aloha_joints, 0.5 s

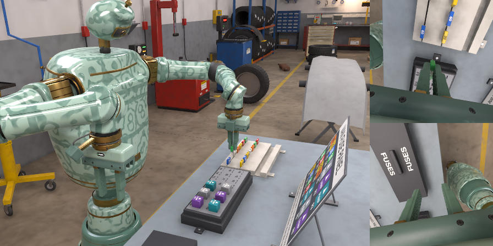R joints 111 83 -97 124 -124 117 -92, 355 -383 222, -1 0 -100, -100 -7 1, 40. L joints 89 47 -92 108 116 -103 4, 451 211 123, 0 1 -100, 100 0 0, 7. Torso joints 359. Base. Camera 819 -911 618, -43 84 -32, 90 45 -3
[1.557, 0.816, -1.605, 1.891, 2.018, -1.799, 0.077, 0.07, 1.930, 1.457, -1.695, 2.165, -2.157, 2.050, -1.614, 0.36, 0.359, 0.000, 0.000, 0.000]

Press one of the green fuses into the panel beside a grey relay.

[1.582, 0.421, -1.610, 1.577, 2.048, -1.806, 0.160, 0.00, 1.930, 1.458, -1.695, 2.164, -2.156, 2.049, -1.615, 0.36, 0.359, 0.000, 0.000, 0.000]
